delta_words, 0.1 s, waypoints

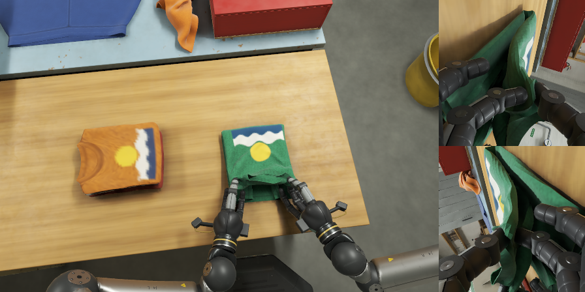R 214 852 152, -44 35 83, 3 93 -38, 1, tips 0 -10 146, 23 29 146, 0 8 146, -23 30 147. L 53 854 138, 19 36 91, -3 -93 37, 1, tips 0 25 146, 23 -29 146, 0 7 139, -23 -30 147. Base. Camera 913, 1 95 30, 100 -1 0

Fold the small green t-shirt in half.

R right 0 tipaway 0 close 1t500508497i500500501m500489496r500500500 L away 1 close 1t500506499i500500500m500506496r500500500 B500500500
